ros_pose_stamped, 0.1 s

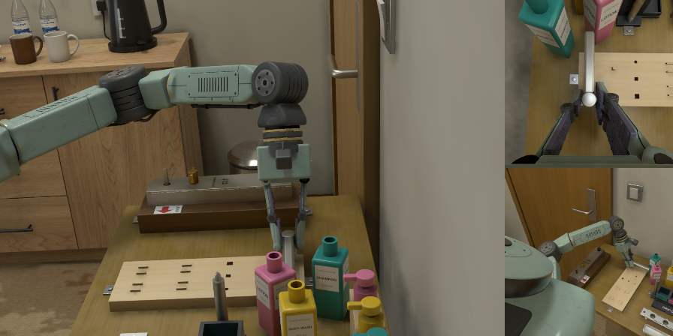R 750 -166 63, -9 -39 -92, -97 23 0, 22. Base. Camera 550 -1076 610, 15 90 -41, 98 -20 -8
pose: {position: {x: 0.7502, y: -0.1664, z: 0.0627}, orientation: {x: 0.608, y: -0.768, z: 0.126, w: 0.159}}
gripper: {position: 0.0220}
base: {forward: 0.0000, left: 0.0000, turn_left: 0.000}

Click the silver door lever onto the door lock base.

pose: {position: {x: 0.7501, y: -0.1664, z: 0.0657}, orientation: {x: 0.608, y: -0.768, z: 0.127, w: 0.159}}
gripper: {position: 0.0117}
